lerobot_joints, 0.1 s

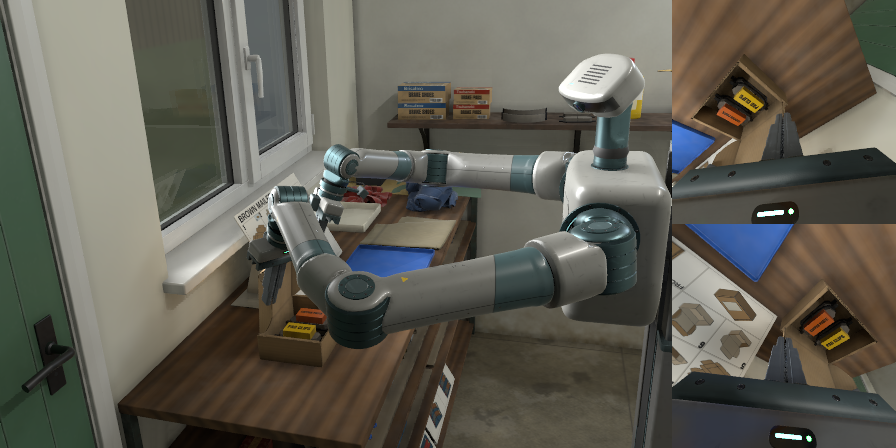R joints 84 26 -72 90 71 -87 28, 741 -86 173, 34 17 -93, -53 85 -4, 2. L joints 84 34 -71 91 74 -86 20, 746 158 174, 33 -17 -93, 56 83 5, 2. Torso joints 644. Base. Camera 167 1353 821, 31 -89 -34, -95 -31 -6
{"right_j1.pos": 84.0, "right_j2.pos": 26.4, "right_j3.pos": -71.6, "right_j4.pos": 90.2, "right_j5.pos": 71.2, "right_j6.pos": -87.3, "right_j7.pos": 28.4, "right_grip.pos": 2, "left_j1.pos": 83.9, "left_j2.pos": 33.7, "left_j3.pos": -71.1, "left_j4.pos": 90.7, "left_j5.pos": 74.5, "left_j6.pos": -85.8, "left_j7.pos": 20.1, "left_grip.pos": 1, "t1.pos": 643.8, "forward.pos": 0.0, "left.pos": 0.0, "turn_left.pos": 0.0}

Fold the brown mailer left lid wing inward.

{"right_j1.pos": 83.2, "right_j2.pos": 26.1, "right_j3.pos": -72.2, "right_j4.pos": 95.2, "right_j5.pos": 65.6, "right_j6.pos": -88.7, "right_j7.pos": 42.5, "right_grip.pos": 0, "left_j1.pos": 82.9, "left_j2.pos": 34.1, "left_j3.pos": -71.5, "left_j4.pos": 96.7, "left_j5.pos": 68.7, "left_j6.pos": -86.0, "left_j7.pos": 34.3, "left_grip.pos": 0, "t1.pos": 643.9, "forward.pos": 0.0, "left.pos": -0.1, "turn_left.pos": 0.0}
